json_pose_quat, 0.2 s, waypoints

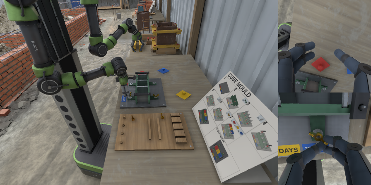R 322 6 907, 14 -12 -98, 32 -93 16, 0, tips 0 -5 144, 12 6 146, -12 2 144. L 254 529 1013, 0 0 -100, 87 50 0, 39, tips 0 29 145, 12 -27 147, -12 -28 147. Base. Camera 637 -702 1500, -25 76 -60, 96 27 -6
{"right": {"position": [0.322, 0.006, 0.907], "rotation": [0.071, 0.981, 0.170, 0.061], "gripper": 0.000, "thumb": [0.000, -0.005, 0.144], "index": [0.012, 0.006, 0.146], "middle": [-0.012, 0.002, 0.144]}, "left": {"position": [0.254, 0.529, 1.013], "rotation": [0.001, 0.500, 0.866, -0.001], "gripper": 0.039, "thumb": [0.000, 0.029, 0.145], "index": [0.012, -0.027, 0.147], "middle": [-0.012, -0.028, 0.147]}, "base": [0.000, 0.000, 0.000]}

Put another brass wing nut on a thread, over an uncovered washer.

{"right": {"position": [0.322, 0.007, 0.906], "rotation": [0.068, 0.982, 0.170, 0.055], "thumb": [0.000, 0.003, 0.140], "index": [0.012, -0.003, 0.142], "middle": [-0.012, -0.002, 0.142]}, "left": {"position": [0.254, 0.528, 1.013], "middle": [-0.012, -0.027, 0.147]}}
